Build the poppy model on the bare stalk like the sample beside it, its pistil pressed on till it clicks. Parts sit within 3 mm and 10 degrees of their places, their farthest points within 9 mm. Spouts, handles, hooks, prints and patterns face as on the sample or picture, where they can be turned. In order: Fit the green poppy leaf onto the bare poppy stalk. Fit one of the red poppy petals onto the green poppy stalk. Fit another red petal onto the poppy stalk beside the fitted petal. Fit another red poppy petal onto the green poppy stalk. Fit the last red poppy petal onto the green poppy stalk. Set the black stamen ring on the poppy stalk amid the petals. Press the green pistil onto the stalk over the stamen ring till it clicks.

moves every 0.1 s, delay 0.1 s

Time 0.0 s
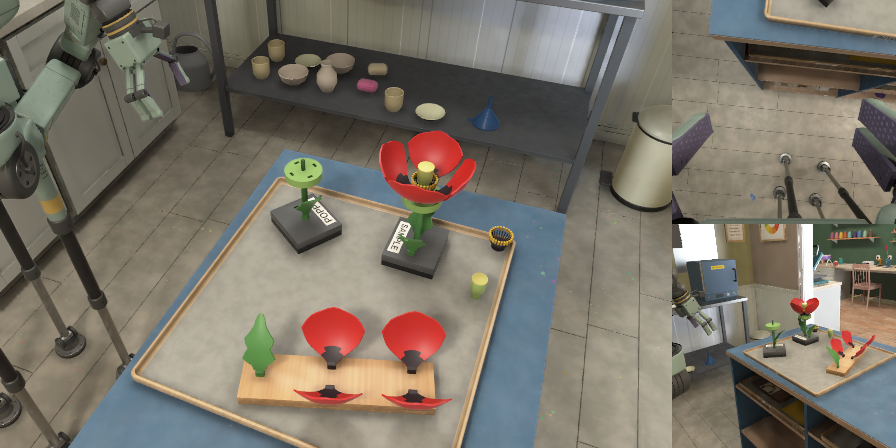C544 R422655499541590486473497404120e356664555

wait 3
R500498500
R500491500e500491500
R500483500e500483500
R500478500e500478500
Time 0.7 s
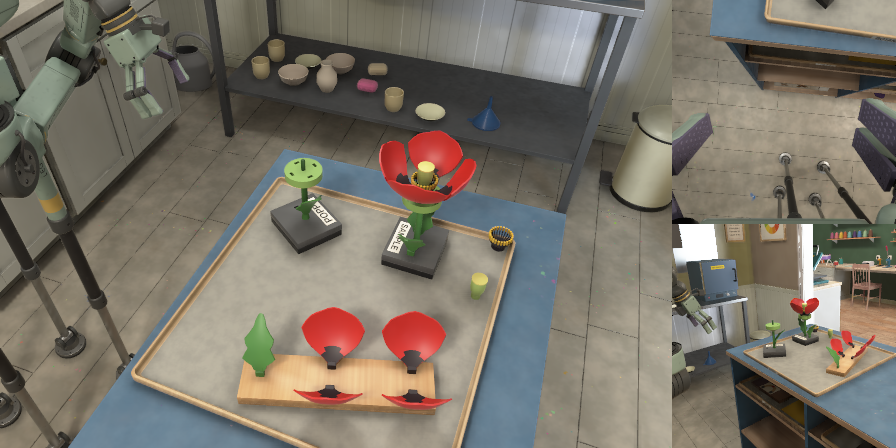C544 R422652499541590486473497404120e356662555

R500481500e500481500
R500489500e500488500
R500496500
hold
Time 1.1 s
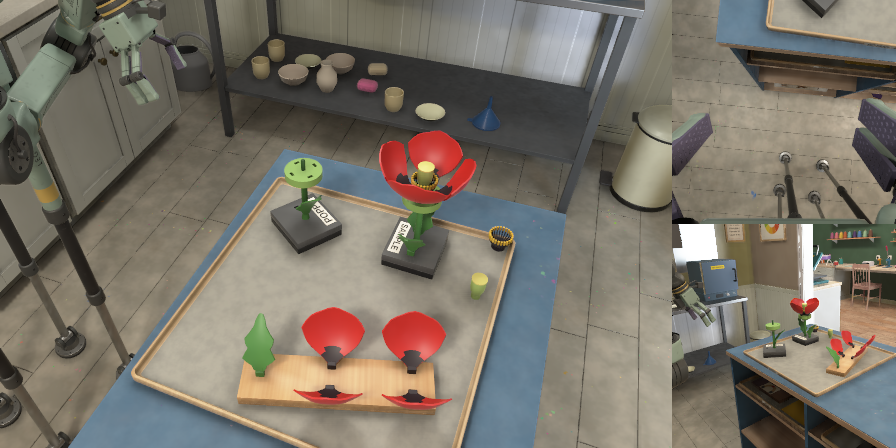C544 R422646499541590486473497404120e356655555

hold
hold
hold
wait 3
R510502481502496496460e491474497
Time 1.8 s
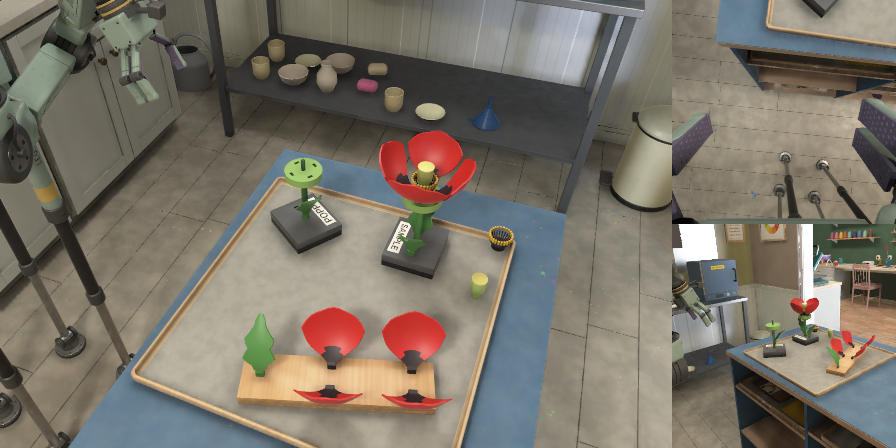C544 R422646499541590486473497404120e356655555

R520505461504492493460e486450494
R525507451503491492460e501449491
R525507450499493492460
R526508449494496495460
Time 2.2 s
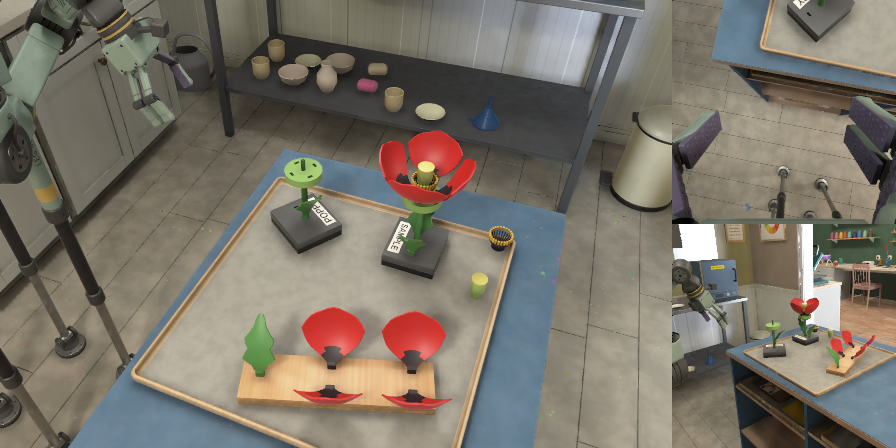C544 R430648484549587494483503401104e353640553

R525507449490498498460
R525506449488499501460e548496488
R525507448488499502460e549497486
R525508449488499502460e545497484
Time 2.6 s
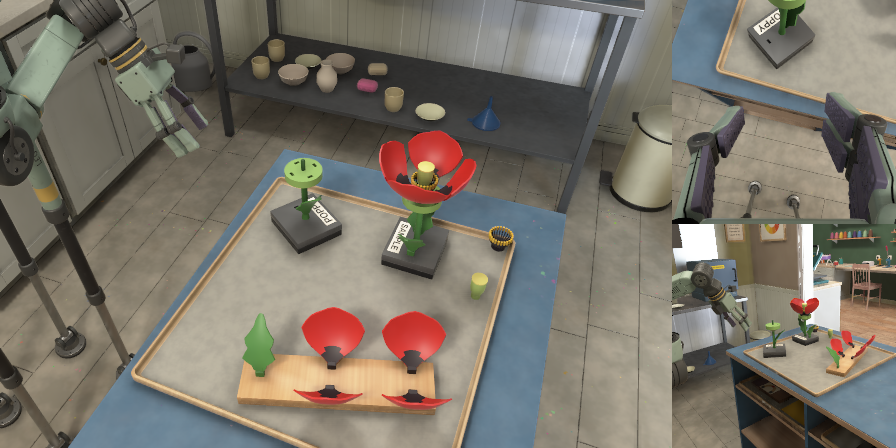C544 R440651463550585485487490401068e369633548

R525507449488499502463
R524506449488499502500
R525506449489499502500
R525507450490498503500
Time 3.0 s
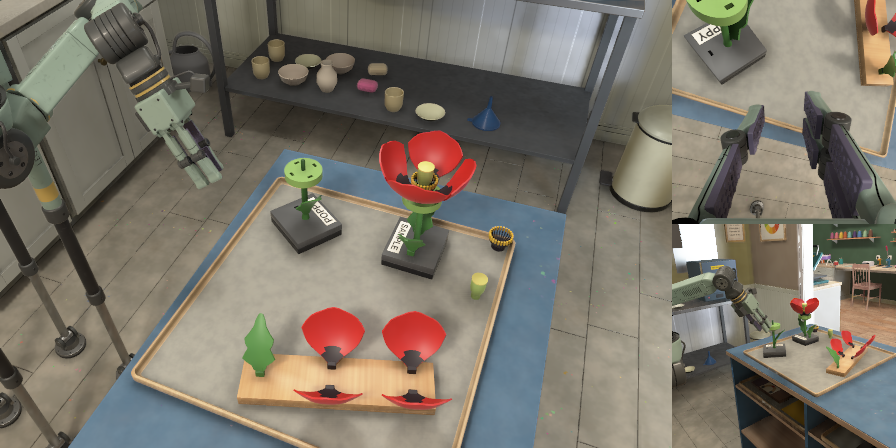C544 R451654440547583471490473404027e391630538

R525507449490498503500
R523507451490499504500
R522506453489500505500
R519506459488503508500
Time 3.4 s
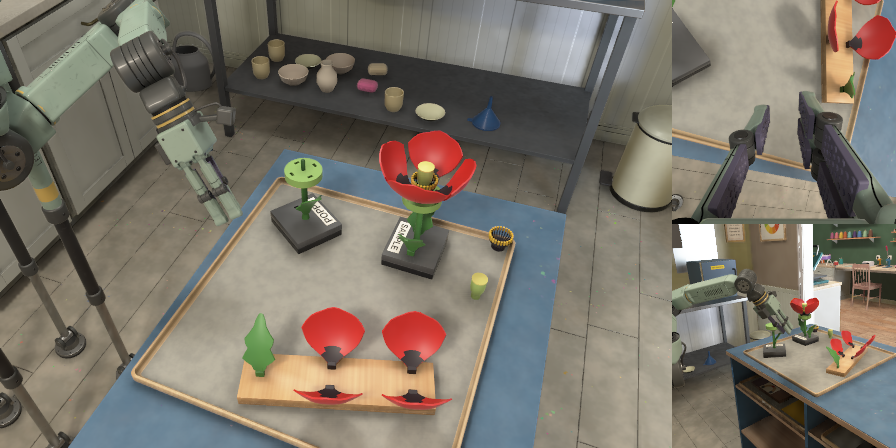C544 R461657420542582461494460409026e406629526

R516506464487506510500
R514507466486508511500
R513508467486508511500
R511511470488506510500
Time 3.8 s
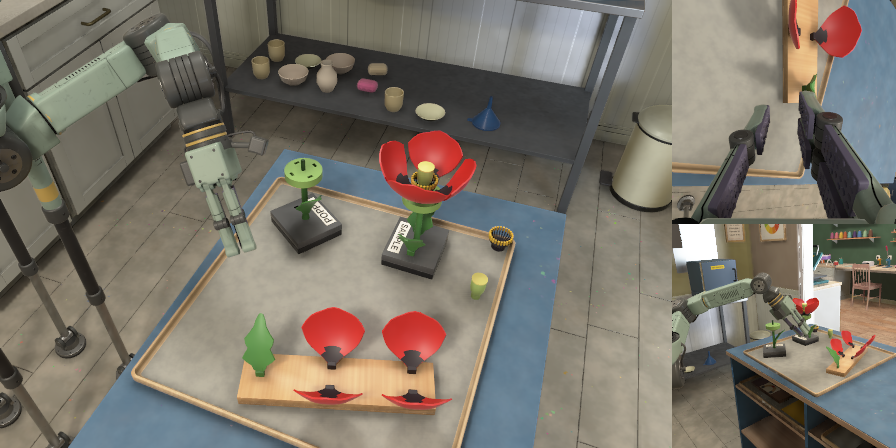C544 R467660405525578443493443418026e417641519

R509513474490505508500
R505509483
R502503494498501501500
hold
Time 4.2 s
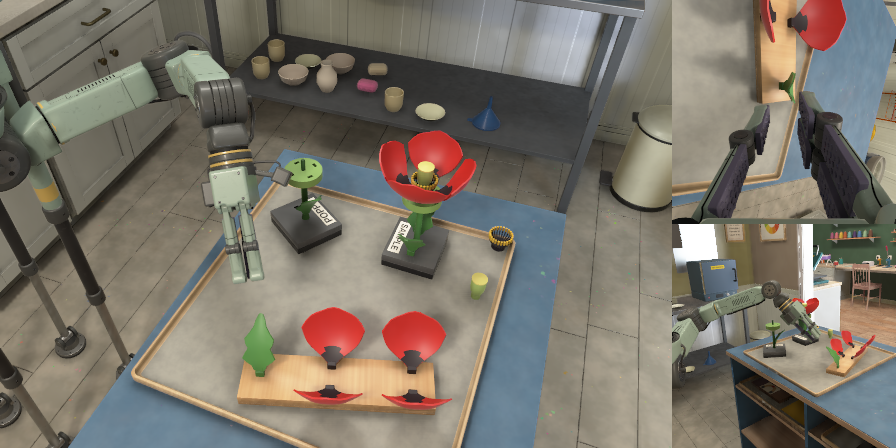C544 R470663398516575435494435424026e422647514

hold
R503514483
R506527468
R506531464
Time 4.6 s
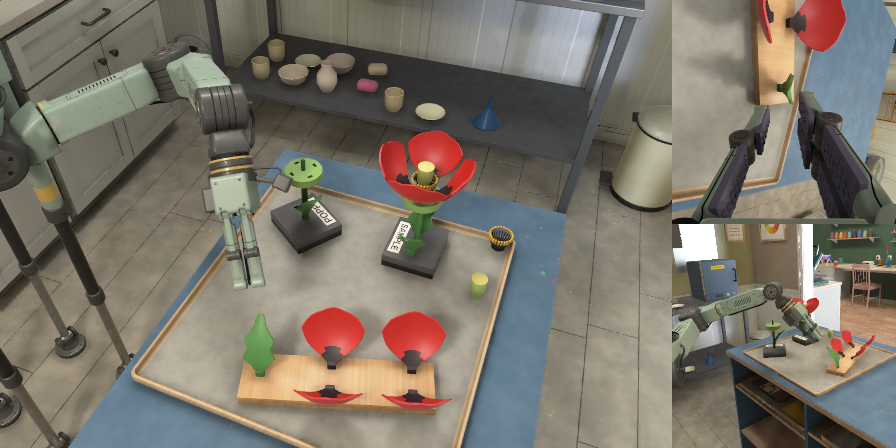C544 R470667394516574435494435424026e422648513

R506526471
R505522475
R505522476
R504516484
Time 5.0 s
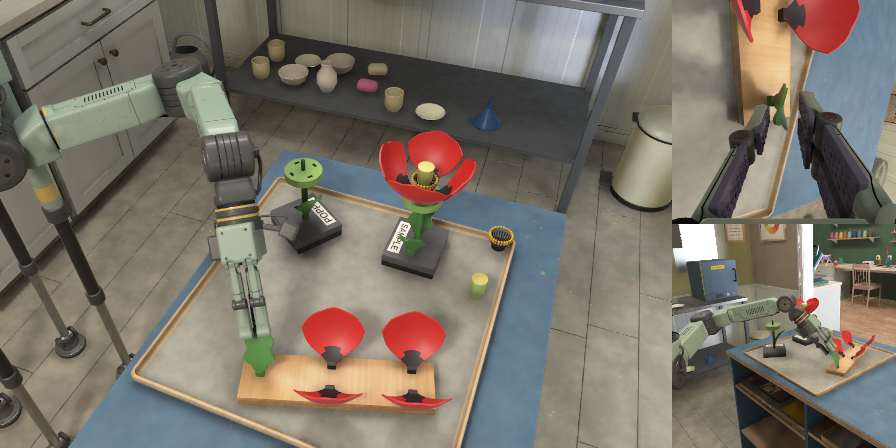C544 R473679381516575435494435424026e429652502

R502508491
R501502497
hold
hold
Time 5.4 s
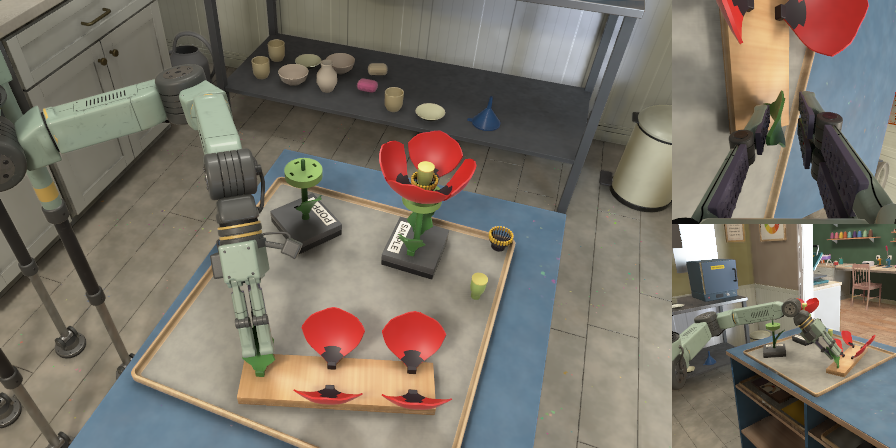C544 R473681378516575435494435424026e430652500

R500500501500500500481
hold
R500500500
hold
hold
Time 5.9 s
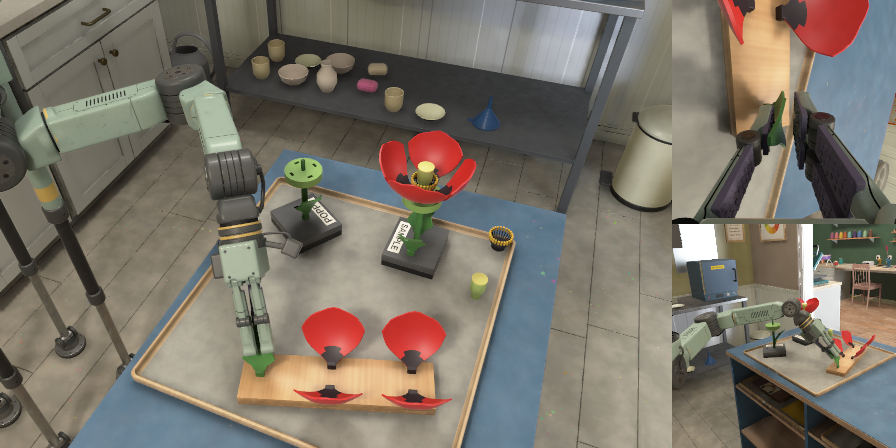C544 R473681378516575435494435424009e430652500

hold
hold
hold
R500498500500499500500
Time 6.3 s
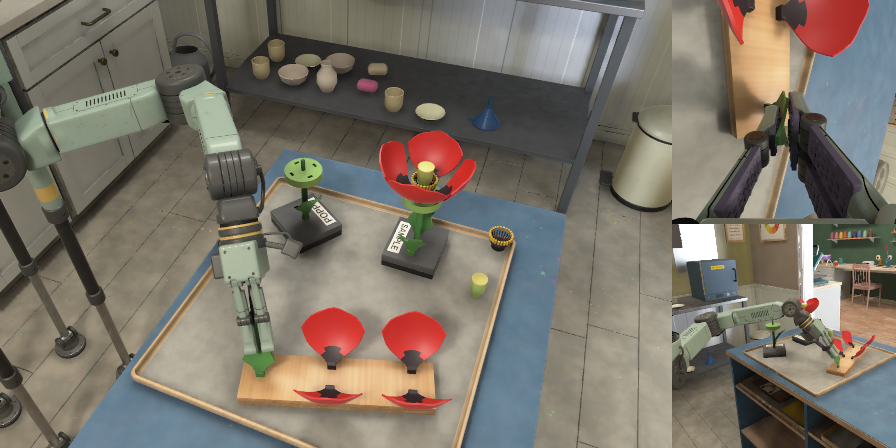C544 R473681378516575435494435424007e430652500

R500496500500498501500
R500494500500500500500
R500492500500503498500
R500488500500502499500
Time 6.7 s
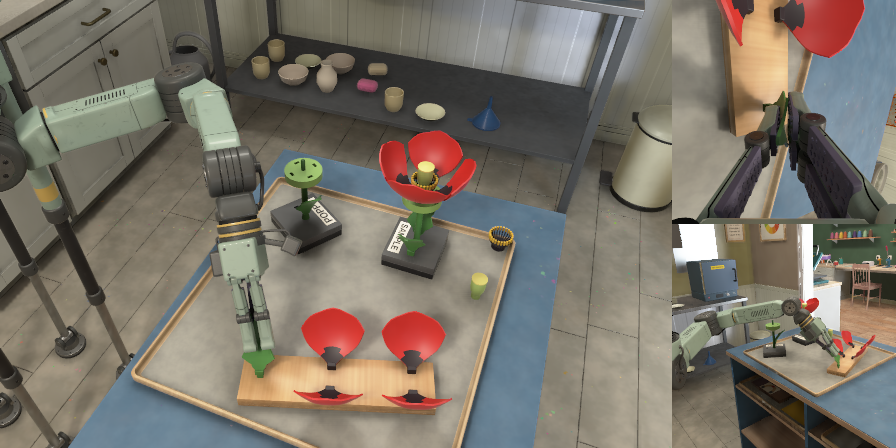C544 R473679378516575435494435424007e430651500

R500485500
R500489500500499501500
hold
R500500500
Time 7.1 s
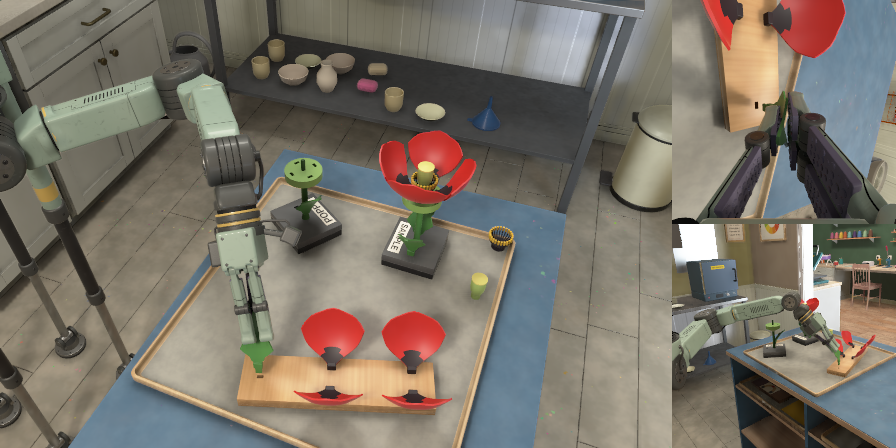C544 R473674378516575435494435424006e430649499

hold
R499498501500499500500
R494491508501497499500
R489483516502494497500
R483483525505489495500e484474522
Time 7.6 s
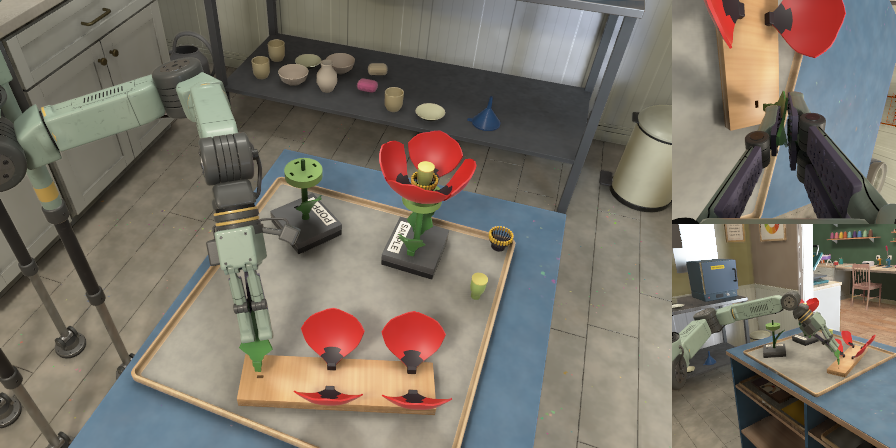C544 R473673379517575436495436424006e429648500

R480491532507485494500e479470526
R479498537507484494500
R480500541506484494500
R480501547504486497500
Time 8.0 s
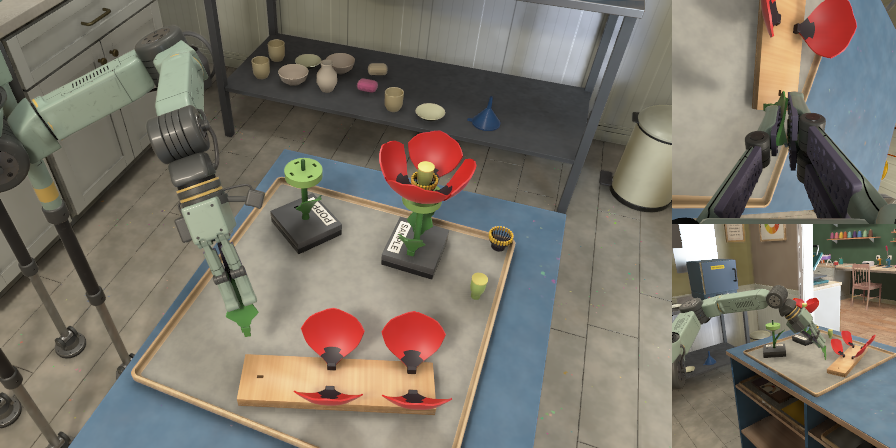C544 R464669394537577448506442418006e418634514

R481501553501488501500
R485502558500489503500
R488502559500489502500
R493502558501488502500
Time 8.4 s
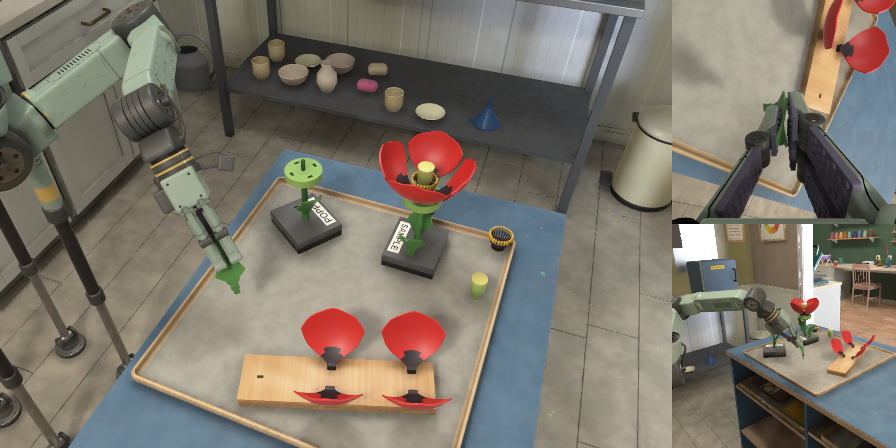C544 R458669413545578456519444420006e407633526

R496502560501488502500
R501502560501488502500
R505502559501488501500
R510501560501487502500
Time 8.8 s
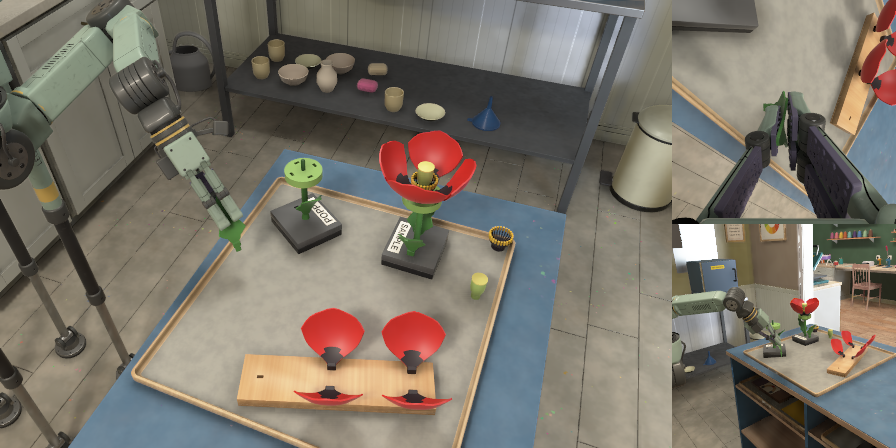C544 R456670440551579466535445424006e386637543

R514501558500489503500
R519502553495495506500
R524503547488500509500
R533505538484503511500
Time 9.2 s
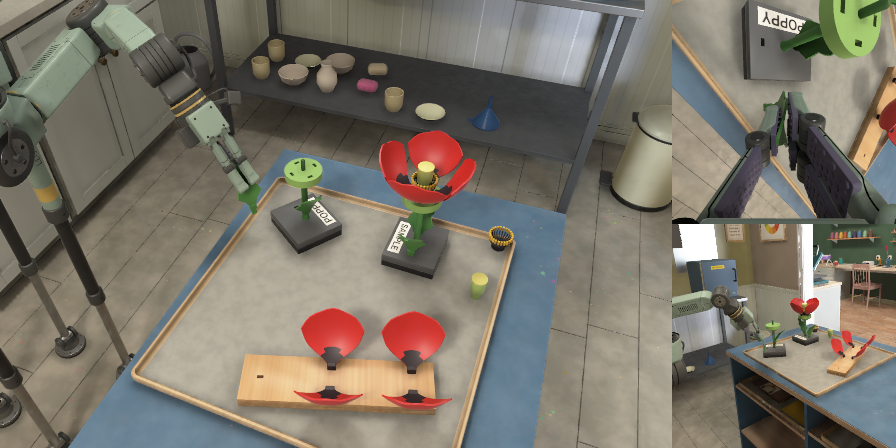C544 R462671463550581468546444431006e375646550

R540507529484503510500
R542509514488502508500
R538509503493501505500
R523506497497501502500
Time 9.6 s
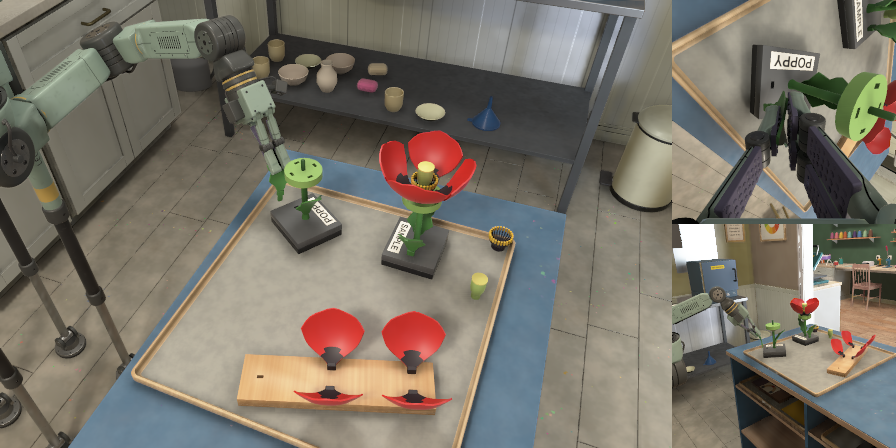C544 R476673473538579451552438441006e381655548

R509502498
hold
hold
R502503499503500501500
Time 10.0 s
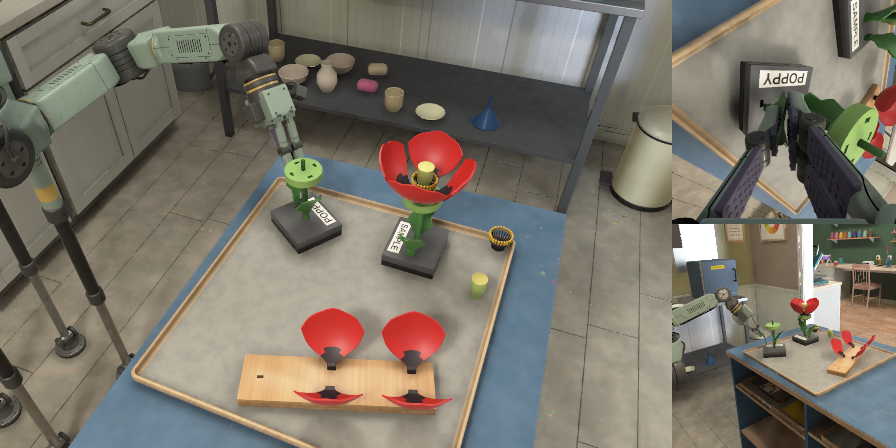C544 R482674472536578449552438442006e386657546

R503505499506500503500
R502504499
R501503499
R501502499500500501500
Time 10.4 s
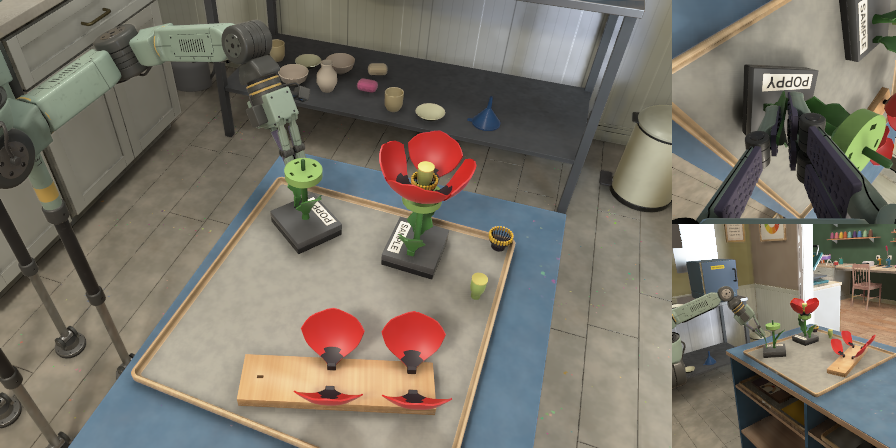C544 R483676472534581453554442439006e389654545

R502502497
R503501498
R502501500501500499500
R499501498504500495500
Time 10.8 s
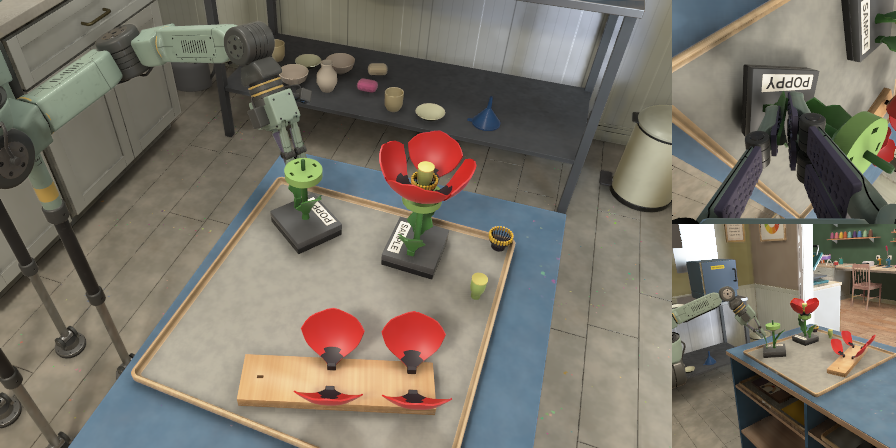C544 R484676471533582453554443439006e390654544

R495501495508500490500
R492501493511500488500
R491503493511500489500
R494506495
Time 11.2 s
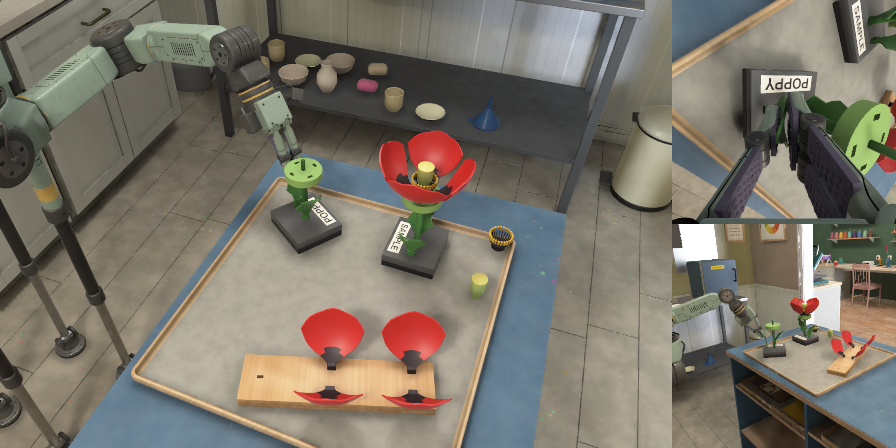C544 R482676470544581463547443432006e385650546

R497509498502499499500
R499511499501500501500
R499511499501502500500
R500509499
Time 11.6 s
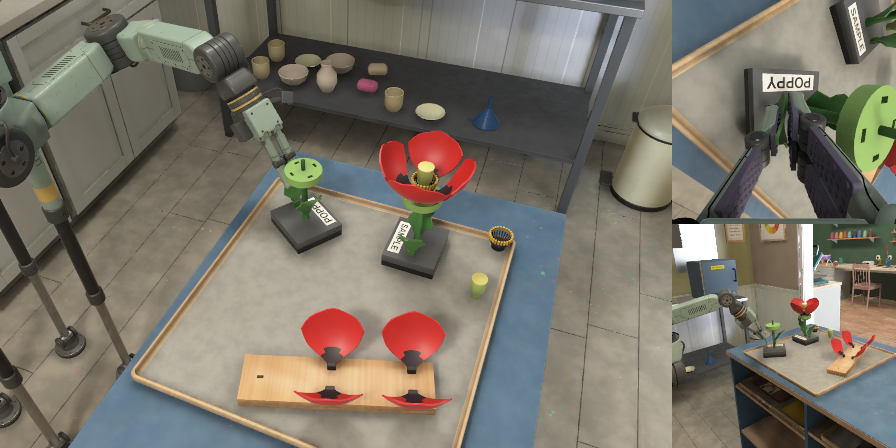C544 R480678469548581466545444430006e384650547

hold
R501503500
R500500501
hold
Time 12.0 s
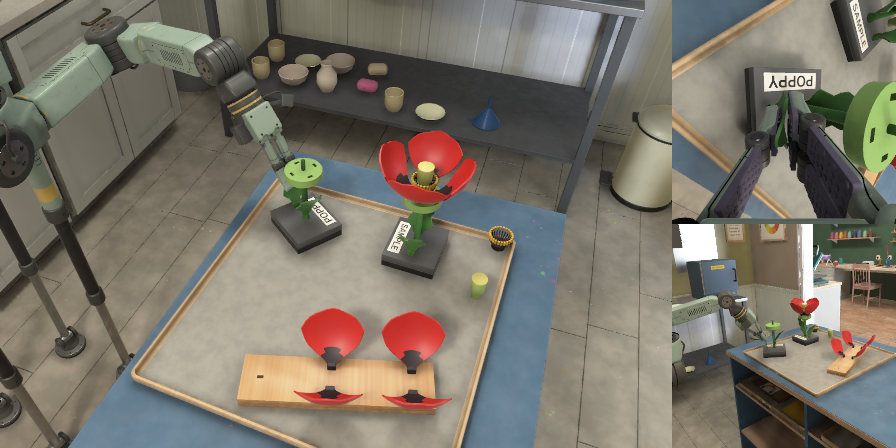C544 R480679469548581465544444430006e384650547

hold
R500500500500500500520
hold
hold
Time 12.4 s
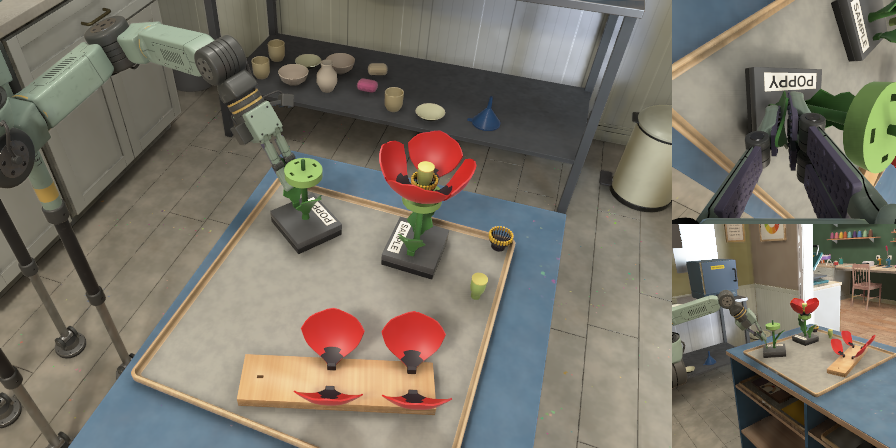C544 R480679469547581465544444430006e384650547

hold
hold
hold
hold
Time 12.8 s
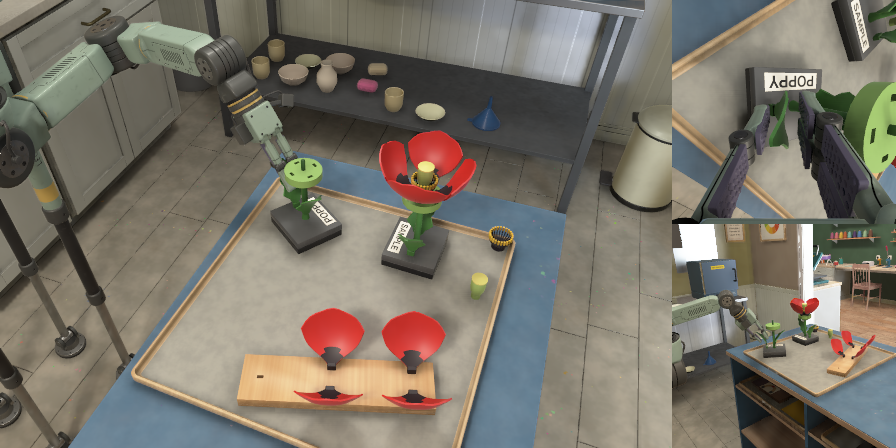C544 R480679469547581465544444430026e384650547

hold
R490486505
R479473508501499500500
R470468503503498498500
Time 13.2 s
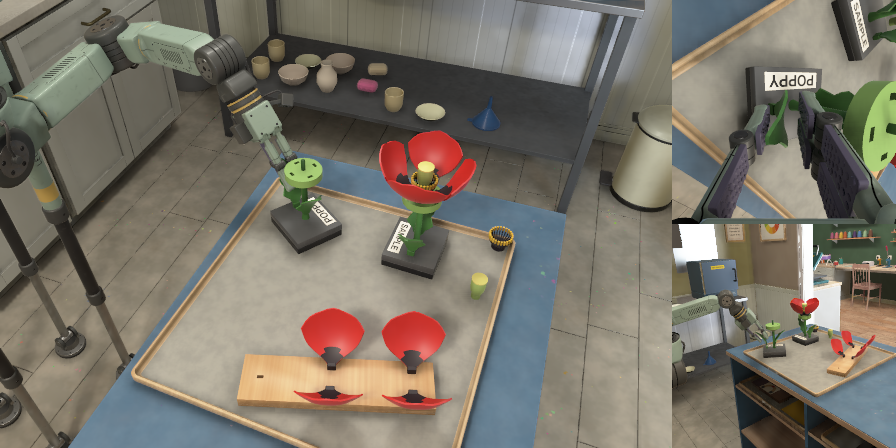C544 R478675470548581465544444430026e381648548

R467472492507496496500
R469480479511495494500e491467496
R474488469512495493500
R479495458507500495500
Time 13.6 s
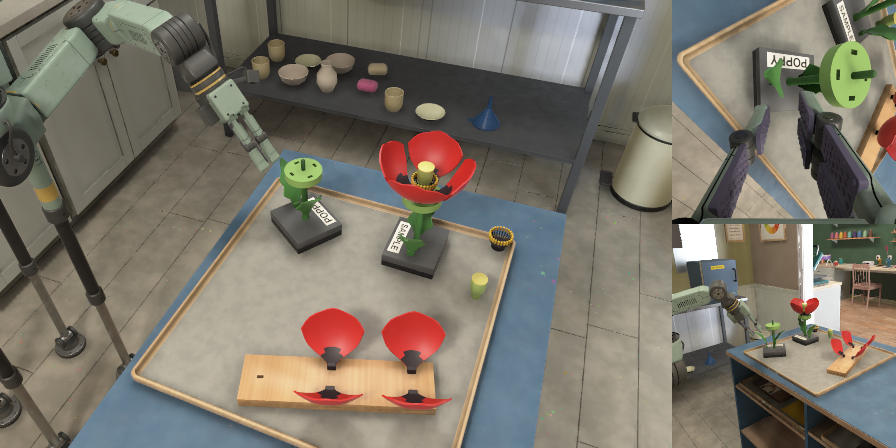C544 R465665466555580478545449426026e376635547

R482499450502505498500
R486501444499508500500
R491502443498508501500
R498503443499508501500e544496473
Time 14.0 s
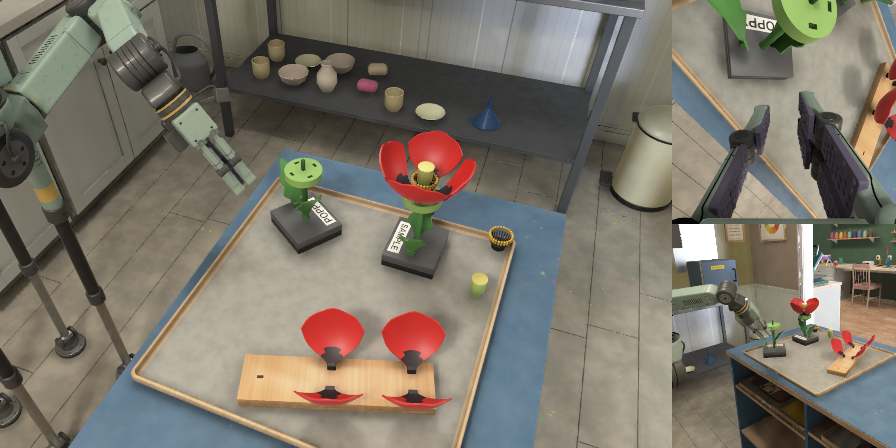C544 R459664448557579478539451422026e384629541

R505503444500507500500e551503467
R513503445502505498500e555508461
R519503446503504497500e552506455
R526503450504503496500e542498453
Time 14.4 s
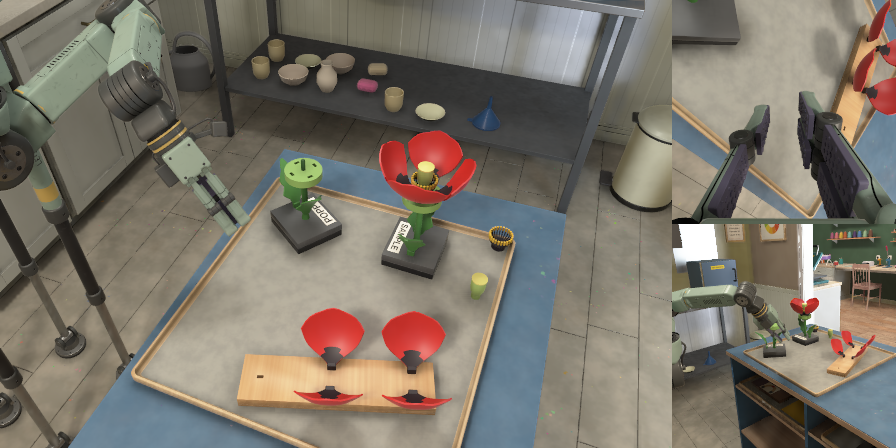C544 R460665424554580473532451419026e404629527

R532502453504503496500e536497453
R538502459504503496500e534509455
R542503464504503496500e530514458
R547503469504502496500e524511460
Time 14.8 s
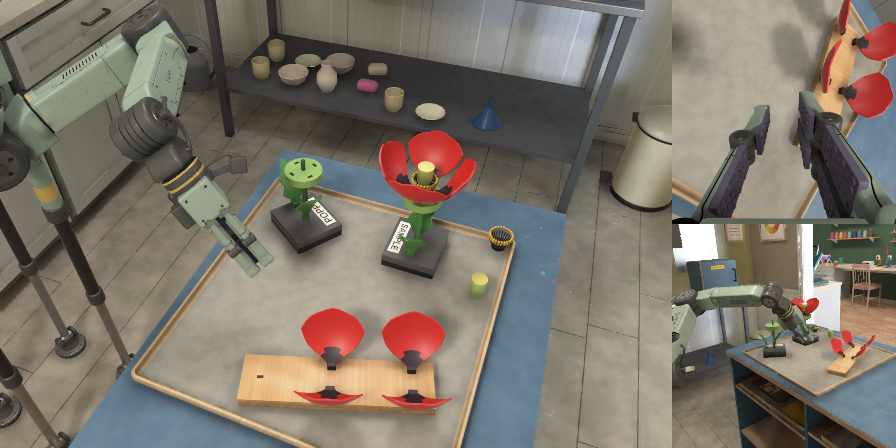C544 R472666405557579476526455415026e420629508

R550502474504502495500
R554502480504503495500
R556503484505503495500
R558504488505503495500
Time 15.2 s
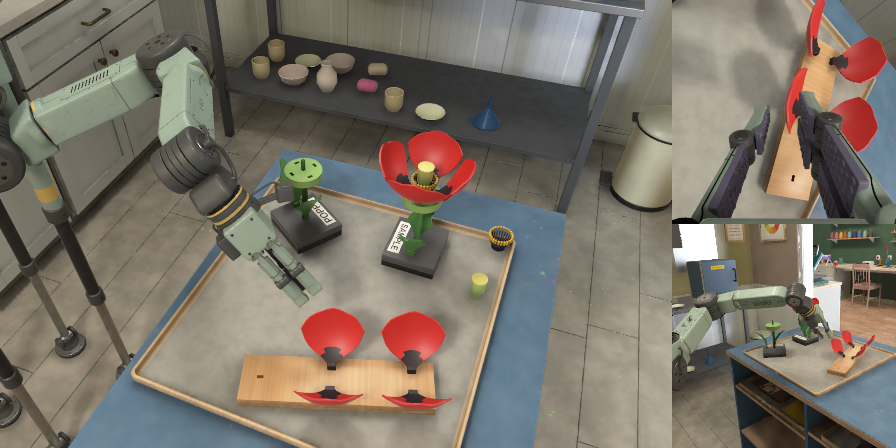C544 R495668392560577479520460411026e430634488

R556506490504503495500
R549511493503502496500
R539514495502501497500
R524510499
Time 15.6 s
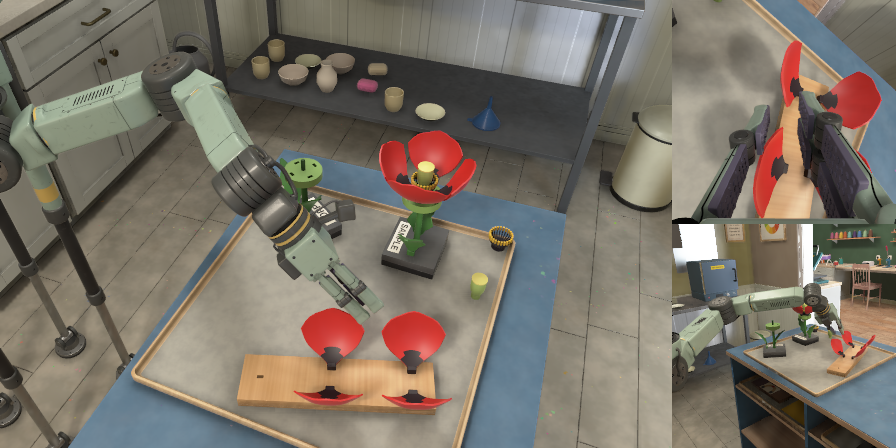C544 R513670387563575481515464408026e433637478

hold
hold
R501500502500500499500
hold
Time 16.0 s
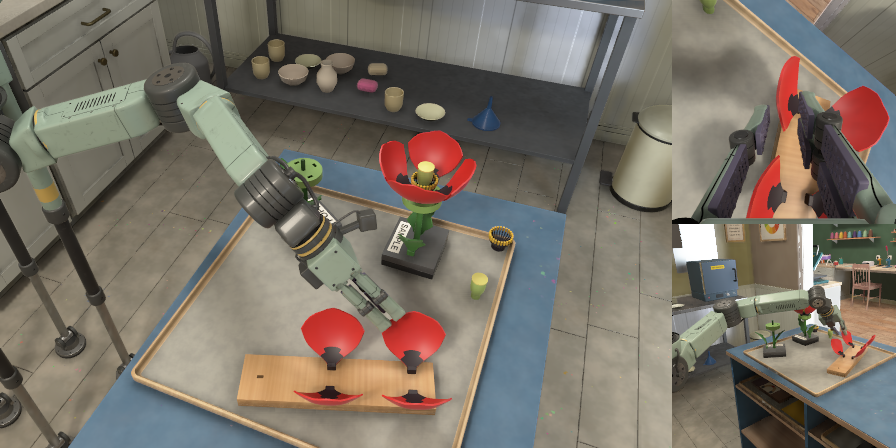C544 R519673387564574481514464408026e434639475

R502501501
R504503501
R509509499
R513515497
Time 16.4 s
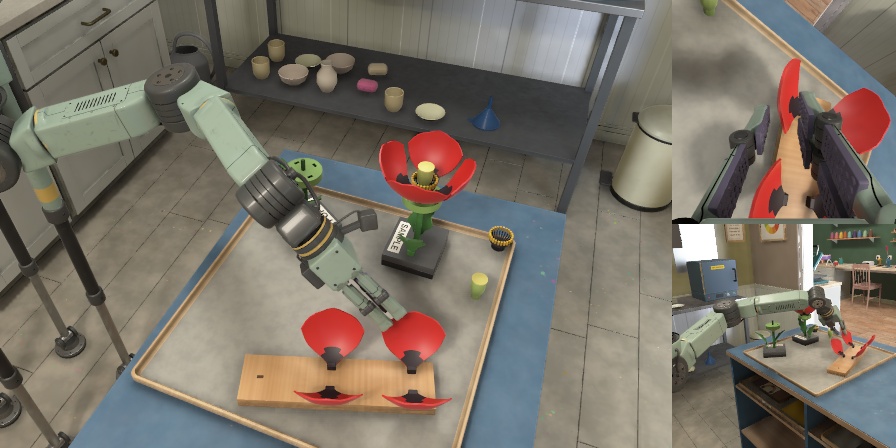C544 R520674387564574481514464408026e434640474

R515517496
R514516496
R510512497
R506507499
